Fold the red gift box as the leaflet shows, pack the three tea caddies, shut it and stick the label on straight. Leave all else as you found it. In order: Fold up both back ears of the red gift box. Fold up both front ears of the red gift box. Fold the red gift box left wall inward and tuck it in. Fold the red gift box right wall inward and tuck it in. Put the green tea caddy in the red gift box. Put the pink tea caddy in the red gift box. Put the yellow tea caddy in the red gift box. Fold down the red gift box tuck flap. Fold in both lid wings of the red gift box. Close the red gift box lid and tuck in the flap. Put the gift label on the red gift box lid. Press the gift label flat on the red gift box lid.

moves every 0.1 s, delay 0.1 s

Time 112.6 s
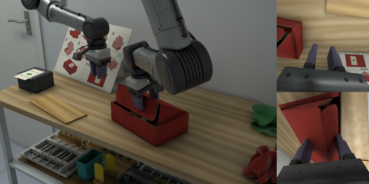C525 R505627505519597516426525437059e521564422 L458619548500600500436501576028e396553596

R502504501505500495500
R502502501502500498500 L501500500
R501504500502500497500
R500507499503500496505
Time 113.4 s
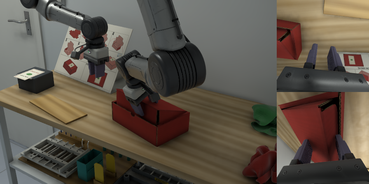C525 R504632504527593523429536439065e517564420 L458619548500600500435500576028e395552596

R493506494487500514500
R493506494487501514514
R494506495489501513500
R495507495490500511500
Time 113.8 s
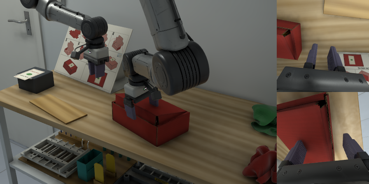C525 R501634502507600506424509436092e520565424 L458619548500600500435500576028e395552596

R496509496493500507500
R498510498497500503500
R499508499
R499503499499500501460
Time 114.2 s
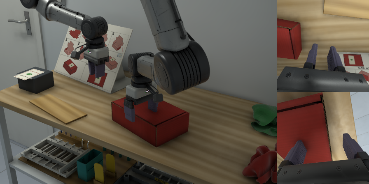C525 R500637501501600500424501435092e521566426 L458619548500600500435500576028e395552596

R499487499499500501460
R500470499499500500460
R501461500500500500500
R501462501500500500460
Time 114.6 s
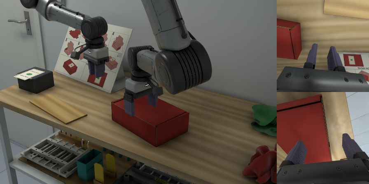C525 R500627501500600500424500435081e522564424 L458619548500600500435500576028e395552596

R500476500500500500460
R500492500500500500460
R500499500500500500460
R500500501500500500460
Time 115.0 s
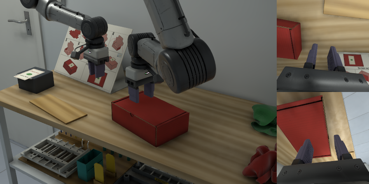C525 R500621501500600500424500435045e523563423 L458619548500600500435500576028e395552596

R500500500500500500460
R500500500500500500465
hold
hold
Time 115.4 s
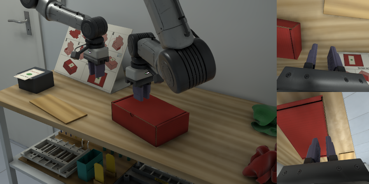C525 R500621501500600500424500435013e523563423 L458619548500600500435500576028e395552596

hold
hold
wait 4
B500500502
B500499508
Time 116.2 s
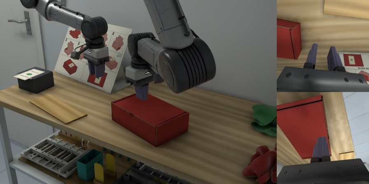C525 R500621501500600500424500435000e523563423 L458619548500600500435500576028e395552596

B500499518
B501499528
B502498537
R500500500 B502498545
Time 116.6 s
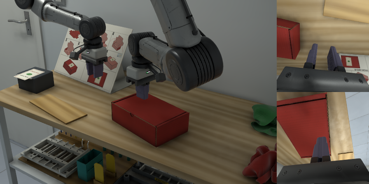C525 R501621504500600500429500429000e530563428 L455619547500600500430500571028e389552590

B502497553
B502497560
B502496565
B502496570
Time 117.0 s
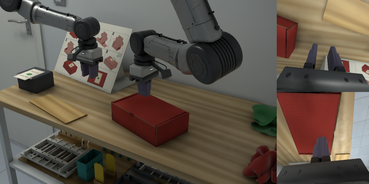C525 R503621510500600500443500418000e545563440 L450619544500600500418500557028e377552575

L500500499 B502495575
B502495579
B502495580
B501494581
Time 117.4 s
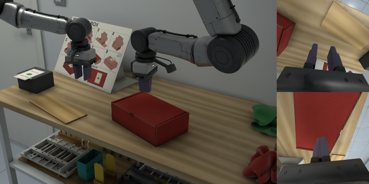C525 R503621517500600500464500407000e560563460 L444619539500600500407500537028e366552552

B501494581
B501495580
B500495578
B500495574
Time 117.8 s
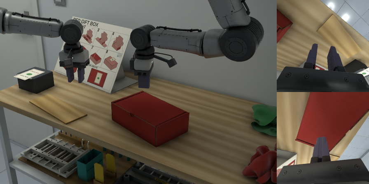C525 R502621525500600500487500401000e571563483 L439619532500600500401500513028e360552525

B500495569
B499496563
B499496557
B500497549
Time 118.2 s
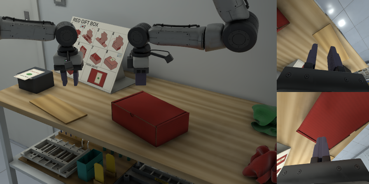C525 R499621530500600500504500400000e574563498 L436619525500600500400500496028e360552508

B500497542
B499498533
B499499524
B500499514
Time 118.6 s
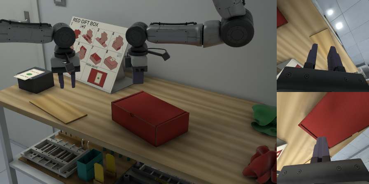C525 R497621532500600500517500401000e575563513 L435619520500600500401500483028e361552491

hold
hold
hold
hold
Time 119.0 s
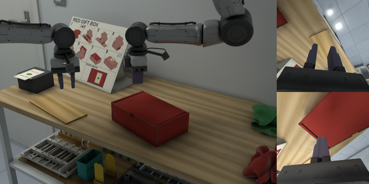C525 R496621533500600500518500402000e575563514 L435619520500600500402500483028e362552490

hold
hold
R510499493500512500500 L486501510508509506500
R520498485500523500500 L472503520517518511500
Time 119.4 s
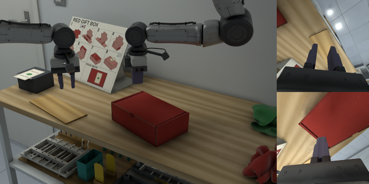C525 R498620532500600500511500401000e577563512 L433619522497600505401498487028e361551491

R524498481500527500500 L466504524520522513500
R523498483500527500500 L466503524520522514500
R524498483500528500500 L467502525520522514500
R524499482500528500500 L468501523519522514500e480488518
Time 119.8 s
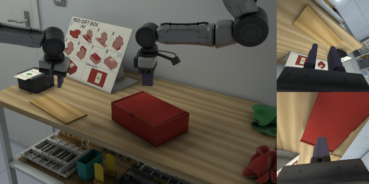C525 R507620525500600500475500403000e582560501 L420620532486593533403480513028e354548496

R523498482500527500500 L469501523519522513500e480488519
R524498483500527500500 L468501524520522513500e482487517
R524498482500527500500 L470501523520522513500e484488516
R522499484500525500500 L470501523520522514500e486489516
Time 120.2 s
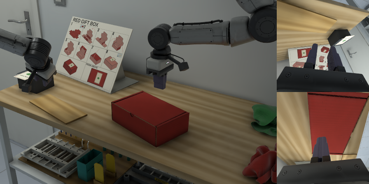C525 R519619516500600500434500425000e591551485 L405621543487573567420452536028e344541506

R513499490500516500500 L470500523520521514500e487490516
L470500523520521513500
R500500500 L470500523520522513500
L472500522519522513500
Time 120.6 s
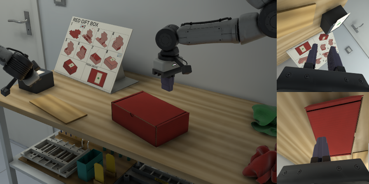C525 R522618513500600500424500435000e593549481 L392621554501547588445426540028e339537513

L473500520519522513500
L472500520520521514500
L472501520520521514500
L473501520520522513500
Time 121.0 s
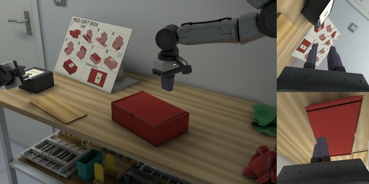C525 R522618513500600500424500435000e593548481 L382621561521525595470409530028e337536518

L473501519519522513500
L472502519519521513500
L470507522516517511500
L471513525511513508500
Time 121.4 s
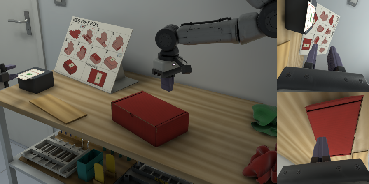C525 R522618513500600500424500435000e593549481 L369622570548504588494400508028e338538525

L483522523506507504500
L497530520
L506535516
L505527512
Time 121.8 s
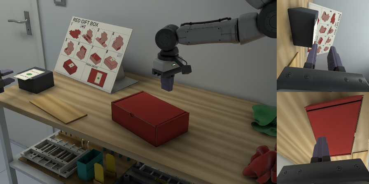C525 R522618513500600500424500435000e593549481 L364634581556499583499400500028e354555532

L502513506
hold
hold
hold
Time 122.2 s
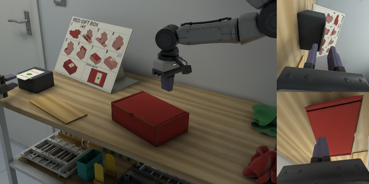C525 R522618513500600500424500435000e593549481 L365637582556500583499400500028e359559533

L504500507
L507500513
L509499516
L508500514500500501500
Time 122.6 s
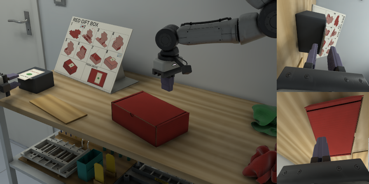C525 R522618513500600500424500435000e593549481 L367637586555500583499400500028e359559535

L507500511
L506500509500500500472
hold
L501500501
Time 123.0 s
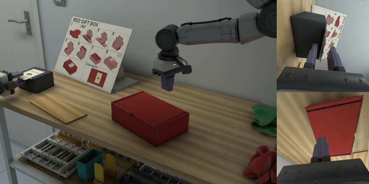C525 R522618513500600500424500435000e593549481 L370637590555500583500400500028e359558537

hold
hold
hold
hold
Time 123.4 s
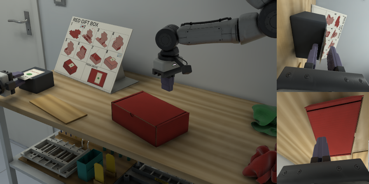C525 R522618513500600500424500435000e593549481 L370637590555500583500400500018e359558537

hold
hold
hold
L499500499
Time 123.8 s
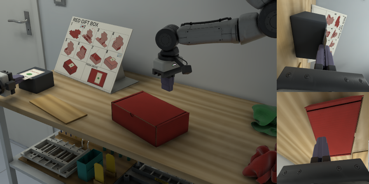C525 R522618513500600500424500435000e593549481 L370637590555500583500400500000e359558537

L497499495
L493496490
L488492482
L486487479
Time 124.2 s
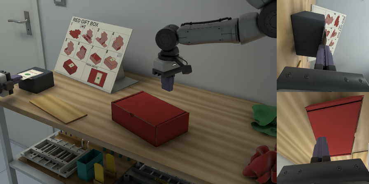C525 R522618513500600500424500435000e593549481 L368636587555500583500400500000e357557536

L485478477
L489471476
L515474475500502500500
L544481474499503501500
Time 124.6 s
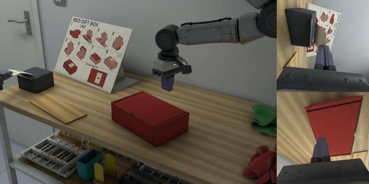C525 R522618513500600500424500435000e593549481 L365625576556501583501400500000e343544530

L560487472499503501500
L560490471499504501500
L560495471499504501500
L561499471499504501500
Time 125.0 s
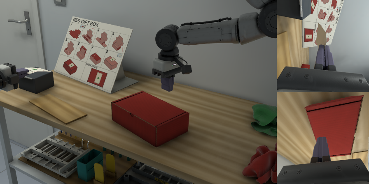C525 R522618513500600500424500435000e593549481 L387621565559503581502400502000e340540527

L562502471499504501500
L560502471499504501500
L560502471499504501500
L560501472499504501500
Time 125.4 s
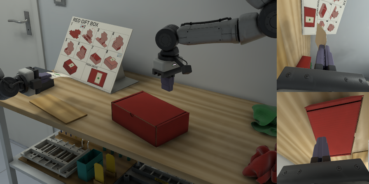C525 R522618513500600500424500435000e593549481 L417621550564506577504400504000e347548519

L560501472498504501500
L560501471498504501500
L560502471499503501500
L560502471499503501500
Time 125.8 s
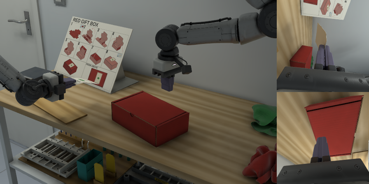C525 R522618513500600500424500435000e593549481 L443622537567508574506400505000e358557511

L560502471498504501500e535518478
L559501472498504501500e537516478
L558501472499504501500
L559501471499504501500
